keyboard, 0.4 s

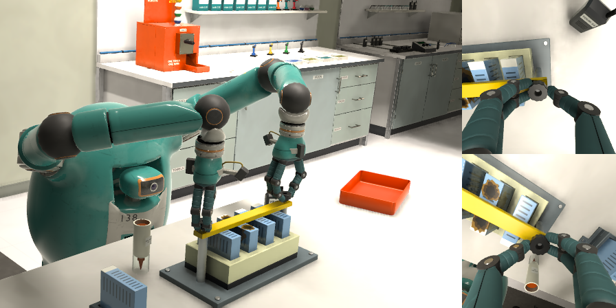R -16 522 1199, 0 100 0, -17 0 -98, 22, tips 0 -20 145, 12 18 146, -12 19 146. L 169 522 1399, 0 100 0, 77 0 63, 22, tips 0 20 145, 12 -19 146, -12 -20 146. Base. Camera 676, 2 30 95, 100 -7 0

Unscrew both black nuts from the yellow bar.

R> f1 q41 x15 L> d1 f1 q16 x15
